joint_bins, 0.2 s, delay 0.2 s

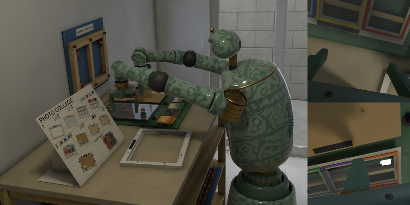R joints 119 19 -88 57 -124 121 87, 668 -148 87, 0 5 -100, -100 -2 0, 0. L joints 131 12 -115 56 -90 103 -83, 662 110 89, 0 -5 -100, -100 -2 0, 110. Torso joints 160. Base. Camera -76 1790 791, 31 -89 -35, -95 -31 -6

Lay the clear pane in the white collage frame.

122 130 130 132 128 123 133 1 123 130 129 132 127 121 134 255 128 128 128 128
